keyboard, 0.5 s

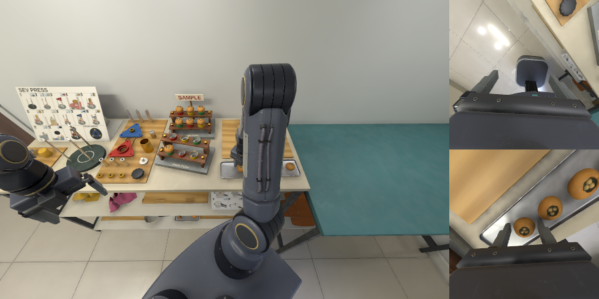R 86 661 434, 1 100 0, 85 -1 -53, 57. L -406 437 163, 0 100 0, 75 0 66, 110. Base. Head -41 50. Camera 687, 0 77 64, 100 0 0

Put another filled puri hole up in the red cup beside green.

R> a1 x7
